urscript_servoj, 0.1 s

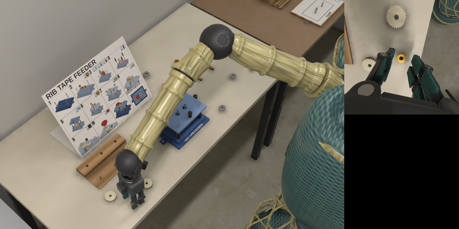R joints 115 -14 61 82 -57 -62 15, 625 362 54, 0 0 -100, -92 40 0, 40. Torso joints 570. Base. Camera 154 985 1486, 28 -56 -78, -89 -46 0
servoj([2.0067, -0.2498, 1.0652, 1.4248, -1.0004, -1.0880, 0.2589])
rq_move(163)
set_torso([0.570])
set_base([0.000, 0.000, 0.0000])

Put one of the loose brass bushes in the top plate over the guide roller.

servoj([1.9935, -0.2487, 1.0667, 1.4233, -1.0145, -1.0889, 0.2640])
set_base([0.000, 0.000, -0.0001])
